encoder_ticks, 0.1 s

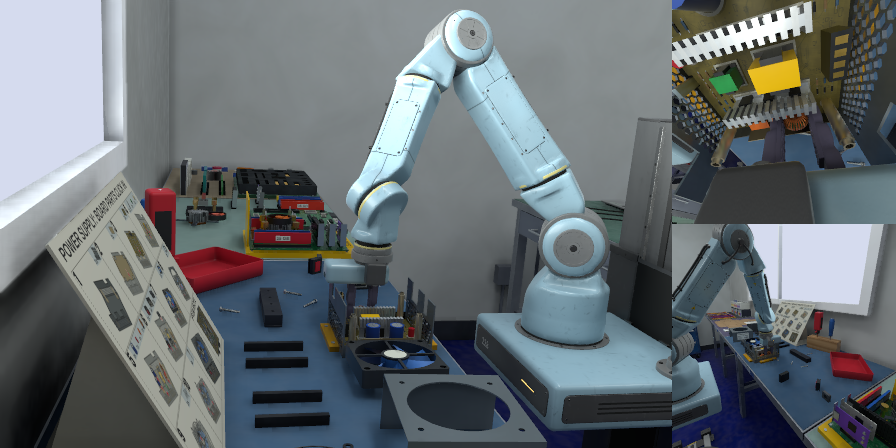R joints 29 31 41 131 -51 35 -53, 437 25 29, 2 0 -100, 100 -1 2, 23. Torso joints 459. Base. Camera 692 1067 411, -18 -96 -21, -98 17 6
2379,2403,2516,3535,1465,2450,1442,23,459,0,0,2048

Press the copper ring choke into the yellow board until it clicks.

2378,2407,2515,3536,1466,2451,1442,0,457,0,0,2048
